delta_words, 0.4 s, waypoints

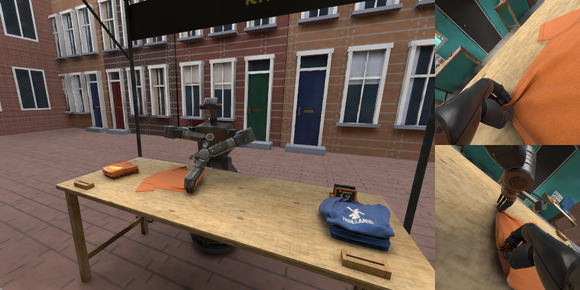R -104 468 1327, -4 100 -7, -50 -9 -86, 0, tips 16 46 121, 21 59 126, 4 56 124, -12 53 121, -28 56 109. L -161 531 1114, -1 100 -1, 64 1 76, 11, tips 17 -39 121, 21 -62 124, 4 -67 123, -12 -66 121, -28 -68 109. Base. Camera 545, 0 22 98, 100 0 0

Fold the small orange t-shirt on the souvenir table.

R right 0t502513494i499486495m500499500r500501500l500501500 L right 1 down 5 away 1 tipaway 0 open 11t498511503i500496501m500499502r500501500l501501500 B500500500
